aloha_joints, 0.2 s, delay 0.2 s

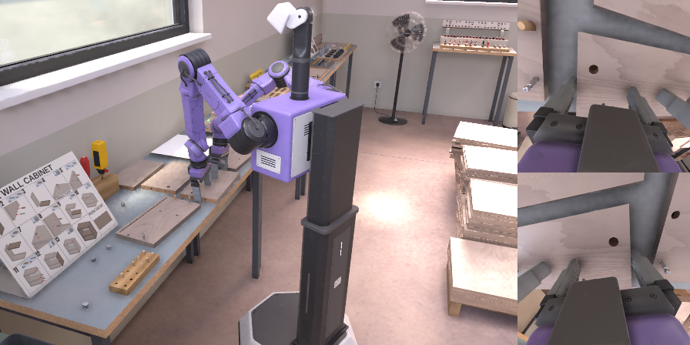R joints 107 10 50 94 -48 -54 57, 449 13 825, -7 16 -98, 40 -90 -17, 94. L joints 138 5 9 130 -5 -5 35, 378 173 825, 7 -16 -98, 40 -90 18, 94. Torso joints 739. Base. Camera -860 1262 1663, 59 -69 -42, -75 -66 1
[2.416, 0.086, 0.159, 2.269, -0.089, -0.089, 0.605, 1.00, 1.874, 0.169, 0.870, 1.642, -0.843, -0.939, 0.987, 1.00, 0.739, 0.000, 0.000, 0.000]

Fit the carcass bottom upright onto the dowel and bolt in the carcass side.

[2.457, 0.122, 0.172, 2.283, -0.085, -0.105, 0.602, 1.00, 1.889, 0.184, 0.896, 1.659, -0.811, -0.939, 0.977, 1.00, 0.740, 0.000, 0.000, 0.000]
